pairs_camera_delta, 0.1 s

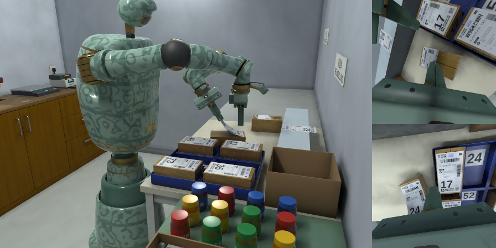R 213 -6 1115, 4 95 30, -24 30 -92, 0. L 143 -26 1209, 53 85 -1, -82 52 25, 0. Base. Camera 475, -2 -95 -30

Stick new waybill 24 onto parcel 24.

R: position x=+9 y=+10 z=+52 rotation rx=+1.8 ry=+7.4 rz=+8.1 grip=+1 | L: position x=-8 y=+20 z=+8 rotation rx=+0.0 ry=+0.1 rz=+0.1 | base forward=+0 left=+0 turn_left=+0.0
